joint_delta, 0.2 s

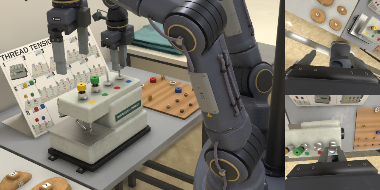R joints -45 28 -49 87 0 73 19, 473 -205 240, 1 0 -100, -34 -94 0, 29. L joints -16 14 4 62 -21 110 14, 424 222 430, 0 0 -100, 0 -100 0, 110. Torso joints 400. Base. Camera -12 1118 808, 27 -86 -43, -96 -28 -3

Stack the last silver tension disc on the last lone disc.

R504503502506501490498490
